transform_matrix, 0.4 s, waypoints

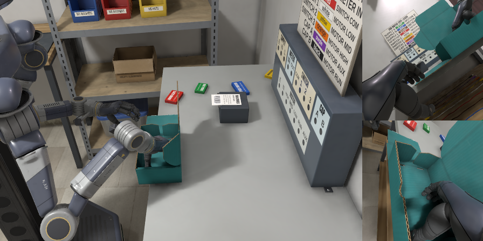R 445 -179 816, 1 0 -100, 78 63 1, 82, tips 14 -3 124, 21 96 125, 4 94 124, -12 96 122, -28 96 106. L 388 101 790, 67 -37 -65, -57 31 -76, 62, tips 15 -8 124, 21 -85 125, 4 -85 125, -12 -86 121, -27 -88 109. Base. Camera 340 -991 1614, 18 77 -61, 96 -26 -4
right matrix: -0.626 0.780 0.014 0.445 0.780 0.626 -0.002 -0.179 -0.010 0.010 -1.000 0.816; gripper: 0.082; thumb: 0.014 -0.003 0.124; index: 0.021 0.096 0.125; middle: 0.004 0.094 0.124; ring: -0.012 0.096 0.122; little: -0.028 0.096 0.106
left matrix: -0.485 -0.565 0.667 0.388 -0.875 0.312 -0.371 0.101 0.002 -0.764 -0.646 0.790; gripper: 0.062; thumb: 0.015 -0.008 0.124; index: 0.021 -0.085 0.125; middle: 0.004 -0.085 0.125; ring: -0.012 -0.086 0.121; little: -0.027 -0.088 0.109
base: 0.000 0.000 0.000

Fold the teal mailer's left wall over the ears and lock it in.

right matrix: -0.629 0.777 0.002 0.444 0.777 0.629 0.002 -0.180 0.000 0.002 -1.000 0.798; gripper: 0.083; thumb: 0.015 0.000 0.124; index: 0.021 0.095 0.126; middle: 0.005 0.098 0.127; little: -0.027 0.097 0.106
left matrix: -0.477 -0.568 0.671 0.401 -0.879 0.307 -0.365 0.096 0.002 -0.764 -0.645 0.747; gripper: 0.060; thumb: 0.015 -0.009 0.124; index: 0.021 -0.084 0.125; ring: -0.012 -0.084 0.121; little: -0.027 -0.087 0.109
